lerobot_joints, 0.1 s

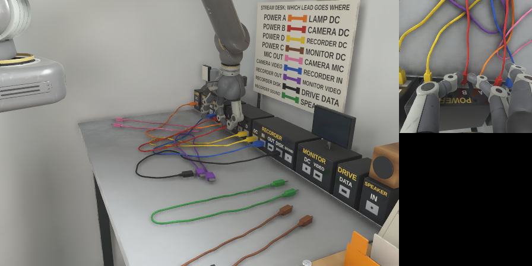R joints 34 58 34 91 -44 43 -79, 676 -60 909, 10 14 -98, 17 97 16, 7, tips 0 -17 175, 30 95 176, 0 13 177, -30 98 176. Torso joints 879. Base. Camera -112 -824 1267, 62 71 -34, 75 -66 0
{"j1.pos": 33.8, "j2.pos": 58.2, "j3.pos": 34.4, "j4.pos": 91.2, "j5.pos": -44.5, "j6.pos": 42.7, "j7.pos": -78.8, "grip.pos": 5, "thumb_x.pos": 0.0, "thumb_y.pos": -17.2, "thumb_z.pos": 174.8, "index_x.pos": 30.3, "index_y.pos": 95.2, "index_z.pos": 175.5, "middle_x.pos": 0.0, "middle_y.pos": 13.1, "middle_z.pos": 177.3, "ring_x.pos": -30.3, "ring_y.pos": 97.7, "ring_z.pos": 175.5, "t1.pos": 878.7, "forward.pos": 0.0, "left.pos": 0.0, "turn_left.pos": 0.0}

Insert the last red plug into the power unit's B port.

{"j1.pos": 33.7, "j2.pos": 58.5, "j3.pos": 34.4, "j4.pos": 90.4, "j5.pos": -44.7, "j6.pos": 42.9, "j7.pos": -79.2, "grip.pos": 0, "thumb_x.pos": 0.0, "thumb_y.pos": 2.3, "thumb_z.pos": 166.3, "index_x.pos": 30.3, "index_y.pos": 94.2, "index_z.pos": 176.5, "middle_x.pos": 0.0, "middle_y.pos": -17.4, "middle_z.pos": 161.8, "ring_x.pos": -30.3, "ring_y.pos": 97.3, "ring_z.pos": 175.7, "t1.pos": 878.7, "forward.pos": 0.1, "left.pos": 0.0, "turn_left.pos": 0.0}
